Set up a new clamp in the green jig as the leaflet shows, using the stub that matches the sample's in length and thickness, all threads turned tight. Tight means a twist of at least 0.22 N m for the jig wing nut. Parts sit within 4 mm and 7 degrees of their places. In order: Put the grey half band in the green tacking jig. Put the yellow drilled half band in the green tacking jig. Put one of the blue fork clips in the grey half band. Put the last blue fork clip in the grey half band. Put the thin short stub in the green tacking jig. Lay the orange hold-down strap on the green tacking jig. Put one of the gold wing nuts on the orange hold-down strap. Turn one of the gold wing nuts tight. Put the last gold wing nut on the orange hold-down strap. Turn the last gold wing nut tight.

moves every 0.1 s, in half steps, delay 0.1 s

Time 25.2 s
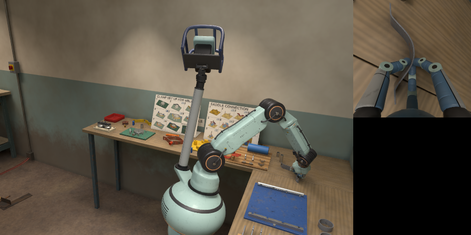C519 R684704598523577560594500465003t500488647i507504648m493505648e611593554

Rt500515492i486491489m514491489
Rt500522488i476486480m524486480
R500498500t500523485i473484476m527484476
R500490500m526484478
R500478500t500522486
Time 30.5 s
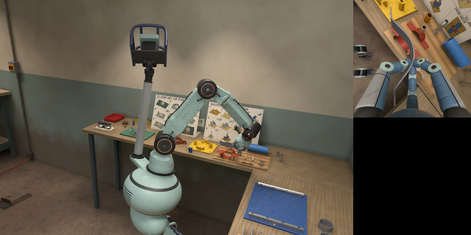C519 R592678633489575566599507508000t500491646i505504646m495504646e529577597

B482531519
B483530518
B484528517
B485525516
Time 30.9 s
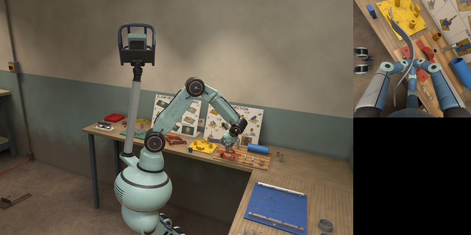C519 R575678646485575565599507514000t500491646i505504646m495504646e515577607

B487523515
B488520513
B490517510
B492514508
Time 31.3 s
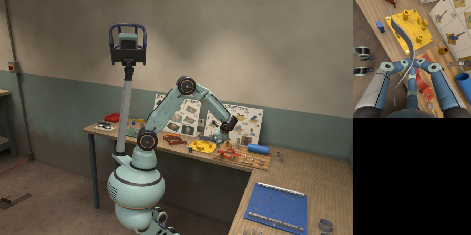C519 R562678655483575564598507518000t500491646i505504646m495504646e505577612

B494511507
B496507505
B498504502
hold
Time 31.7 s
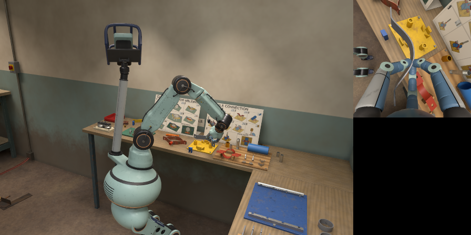C519 R557678659482575564598507520000t500491646i505504646m495504646e501577615

B500502502
B499505504
B499509505
B499512506
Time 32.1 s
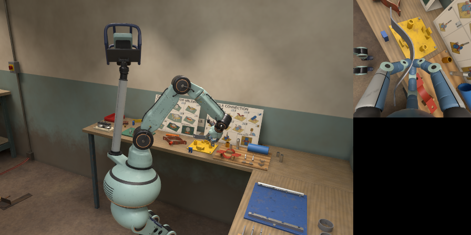C519 R556678660481575564598507521000t500491646i505504646m495504646e500577617

B499515508
B498518510
B498521512
B498523513
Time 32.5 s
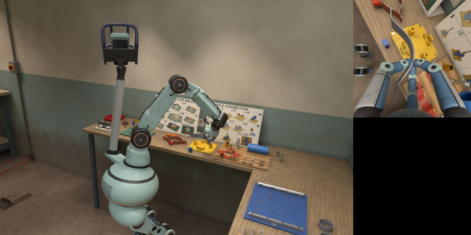C519 R549678668479575563597507523000t500491646i505504646m495504646e494577623

B498525514
B497527515
B497530517
B497532518
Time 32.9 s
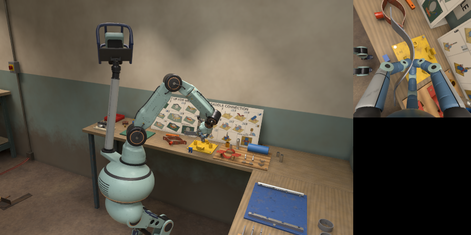C519 R538678680476575562596507528000t500491646i505504646m495504646e485577634

B496533519
B496535520
B496536520
B496537521
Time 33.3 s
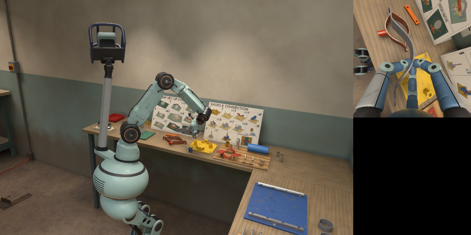C519 R523678695473575561594507533000t500491646i505504646m495504646e472577646

B496538522
B496539522
B496539522
B496539522
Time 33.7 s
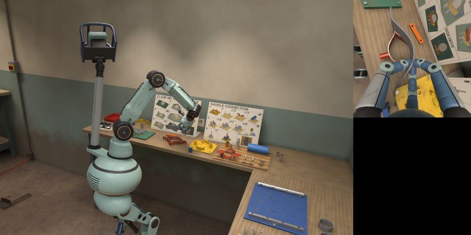C519 R504678712469575559592507539000t500491646i505504646m495504646e457577659

B496539522
B496538522
B496537521
B496537521
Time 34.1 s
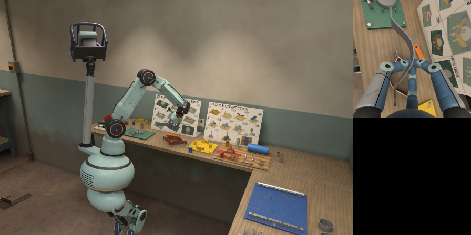C519 R485678727465575557589507546000t500491646i505504646m495504646e441577671

B497536520
B497535520
B497532519
B497531517
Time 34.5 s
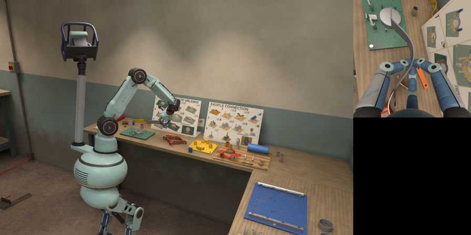C519 R466678740462575554586507551000t500491646i505504646m495504646e426577681

B497529516
B497527515
B497525514
B498522513
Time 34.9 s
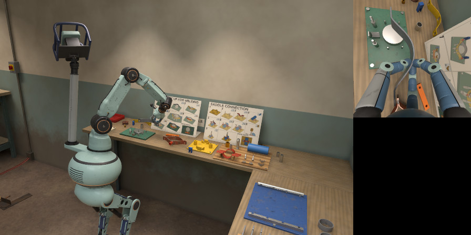C519 R450678749459575552583507555000t500491646i505504646m495504646e414577688

B498519511
B498517510
B499514508
B499511506
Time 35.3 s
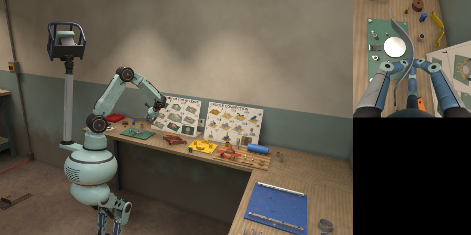C519 R440678754457575551581507558000t500491646i505504646m495504646e406577692

B499508504
B500505503
hold
hold
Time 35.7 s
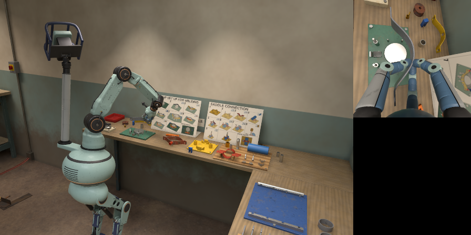C519 R436678756457575550581507559000t500491646i505504646m495504646e404577693

hold
hold
hold
hold
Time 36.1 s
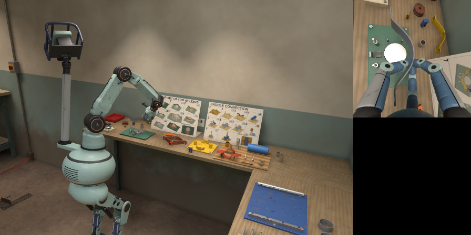C519 R436678756457575550581507559000t500491646i505504646m495504646e404577693

hold
R489508515
R478518527497498501500
R482534524
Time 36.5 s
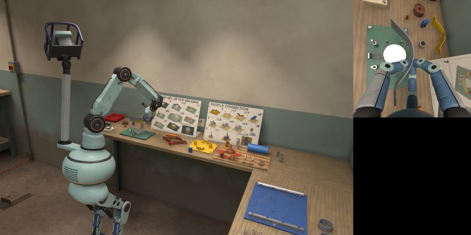C519 R434680759456575550580508559000t500491646i505504646m495504646e404578695

R492546512
R496540503
R500528500
hold
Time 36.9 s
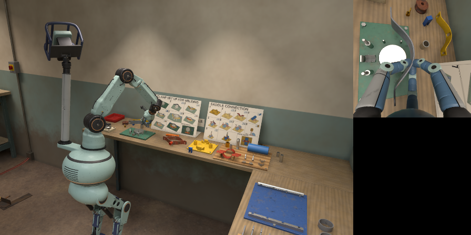C519 R432689761456575549580508560000t500491646i505504646m495504646e407581698

R500502500
hold
hold
R500520500
R500540500
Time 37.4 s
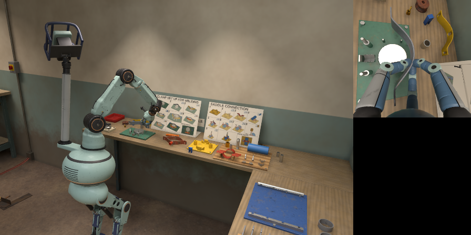C519 R432690761456575549580508559000t500491646i505504646m495504646e408582699

R500538500
R500524500
R501520498
R501520498
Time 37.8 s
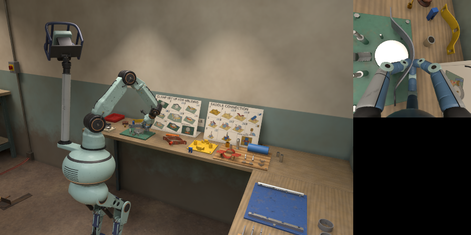C519 R432697761456575549580508560000t500491646i505504646m495504646e411586701

R500518500498500499500
R500516500
R500510500
hold
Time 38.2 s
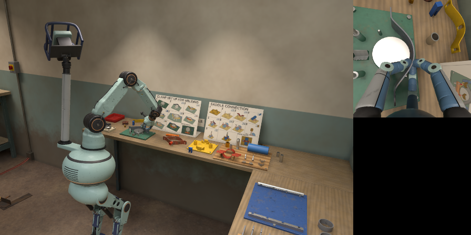C519 R432701761456575549580508560000t500491646i505504646m495504646e412587702

hold
Rt500511494i486491490m514491490
Rt500501500i499500500m501500500
Rt500498500i502501500m498501500
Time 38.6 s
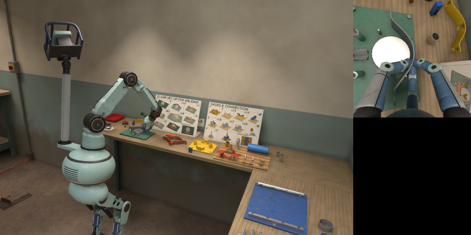C519 R433701761456575549580508559000t500491646i506504646m495505646e412587702

Rt500496500i503502500m497501500
Rt500489500i510504500m490504500
Rt500485501i511505500m486505500
Rt500484501i510505500
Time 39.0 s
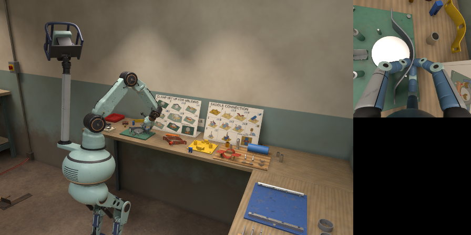C519 R433701761456575549580508559013t500485646i512507646m488508646e412587702

Rt500488500m495502500
hold
Rt500497500i501500500
Rt500505501
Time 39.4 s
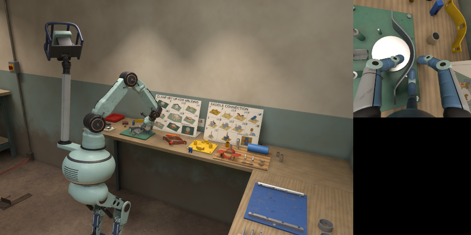C519 R432701761456576549580508560033t500470646i519511646m481511646e412587702

Rt500507501
Rt500507500
Rt500506499
hold
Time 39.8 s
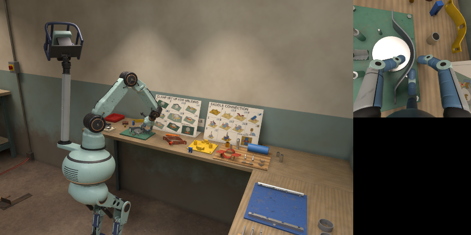C519 R432701761456576549580508560029t500476647i519511646m481511646e412587702

Rt500503500
R500496500t500502500
R500486500
R499468502t500499500
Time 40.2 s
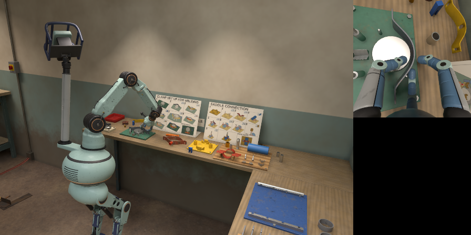C519 R432700761456576549580508560027t500480646i519511646m481511646e412586701

R499452502
R495442520499488493500
R486434549492470479500t500499500
R476444573484458468500
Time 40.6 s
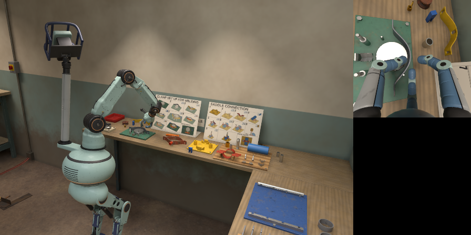C519 R432689764457578545576505565028t500478647i519511646m481511646e405581700

R473464585479452461500
R471482588474452457500
R469490587474456452500
R470494585477460447500
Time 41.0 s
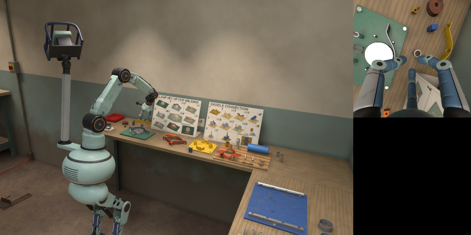C519 R427683781472595517549499587028t500478647i519511646m481511646e396584712

R469498583480464444500
R469502583485470444500
R469506583490472442500
R471510579493474441500
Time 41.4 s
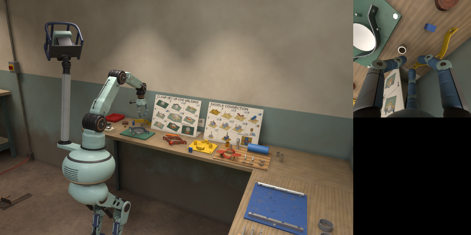C519 R421682799511599500525497597028t500478647i519511646m481511646e385590724

R469516578495476440500
R471524575498478444500
R475530566501480452500
R483534549502484463500
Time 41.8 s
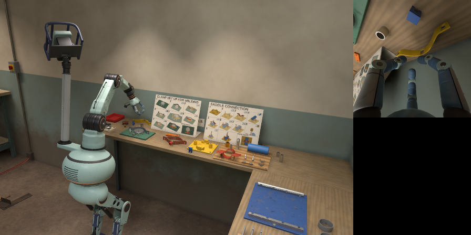C519 R416685816551586503505494600028t500478647i519511646m481511646e374601736

R489536532501488474500
R494526517501494485500
R497514505
hold
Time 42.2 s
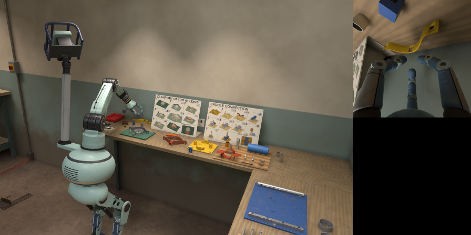C519 R414691823564576508497493600028t500478647i519511646m481511646e370607740

hold
hold
hold
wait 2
R503500499
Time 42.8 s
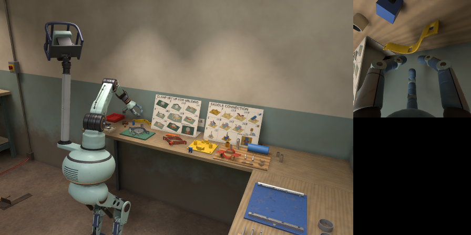C519 R414691823564576508497493600028t500478647i519511646m481511646e371607740

hold
hold
hold
R514524507498500499500
R527548513
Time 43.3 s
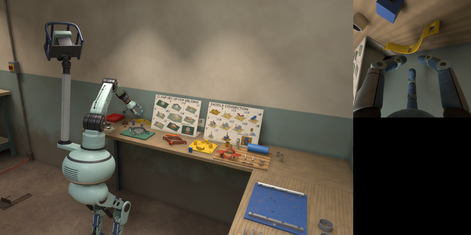C519 R415691823564576508497493600028t500478647i519511646m481511646e371608741

R525554512
R513544506
R504536502
R500524500
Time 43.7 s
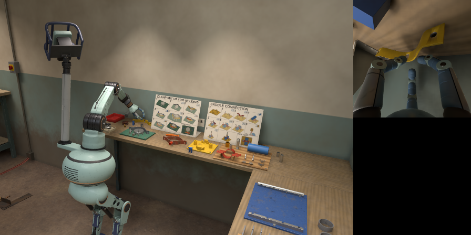C519 R419702825564576507497494600028t500478647i519511646m481511646e373616744

R500512500
hold
hold
hold
hold
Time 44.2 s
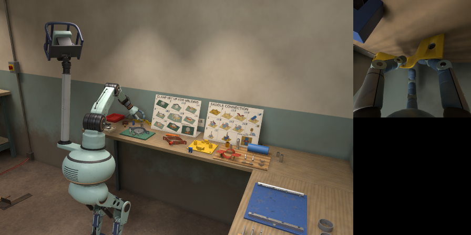C519 R419704825564576507497494600028t500478647i519511646m481511646e373616744

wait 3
R499498502t500505500i496498500m504498500
R499496502
Rt500505500i496498500
Rt500505500i496498500m504498500
Rt500505500i496498500m504498500
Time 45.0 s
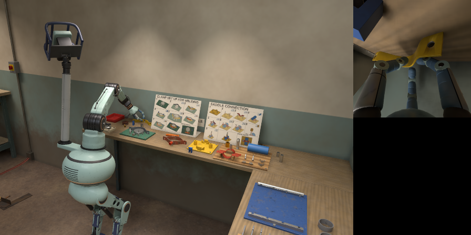C519 R419704825564576507497494600019t500483647i515509646m484509646e373616744

Rt500505500i496498500m504498500
Rt500505500i496497500m504498500
Rt500501500i496497500m504498500
Rt500499500i496497500m504498500
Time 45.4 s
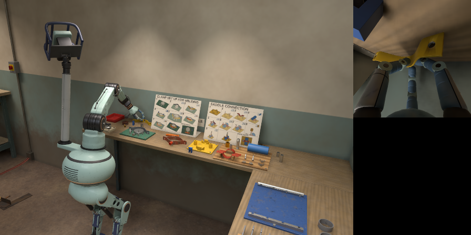C519 R419704825564576507497494600009t500489647i511506647m489507646e373616744

Ri495497500m504497500
R501498498i500500499m504497500
R501492498m504497500
R500482500t500504498i494497497m504497497
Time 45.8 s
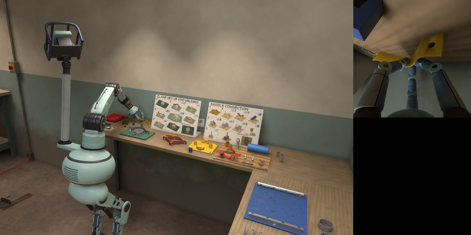C519 R419704825564576507497494600005t500487647i508505647m493505647e373616744

R497466496t500513493i483490490m514491489
R496452494t500521488i474485482m523487481
R495444491t500521487i473485478m525487478
R494444488t500519488m525487479
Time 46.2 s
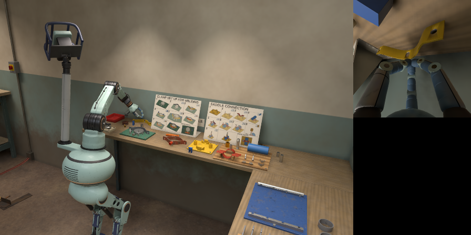C519 R419695824564576507497494600000t500492645i505502645m495501645e372610741

R497464492t500501502i498500502m502501502
R499486497
Rt500502501i498500501
Rt500503499i495498498m505498498
